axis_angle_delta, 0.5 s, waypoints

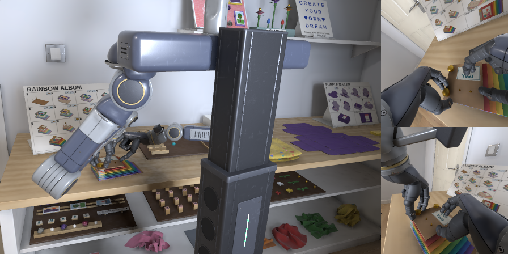R 421 122 70, 1 68 -73, 78 46 43, 31, tips 16 24 124, 24 70 125, 7 71 126, -10 40 66, -22 39 59. L 387 201 64, 1 -1 -100, -82 -58 0, 30, tips 15 -24 124, 24 -69 125, 6 -69 125, -10 -40 66, -22 -39 60. Base. Camera -657 515 556, 79 -53 -30, -54 -84 6

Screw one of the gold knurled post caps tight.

right position: -0.1 0.1 -0.5; rotation: -0.96 -0.22 0.16 0.4; gripper: 4.1; thumb: -0.6 -1.0 0.0; index: 0.0 0.0 0.0; middle: 0.0 0.0 0.0; ring: 0.0 0.0 0.0; little: 0.0 0.0 0.0
left position: 0.0 0.1 -0.1; rotation: 0.15 0.16 0.98 1.7; gripper: 2.1; thumb: 0.0 -0.5 0.0; index: 0.0 0.9 0.0; middle: 0.0 0.5 0.0; ring: 0.0 -0.1 0.0; little: 0.0 0.0 0.0
base: 0.0 0.0 0.0
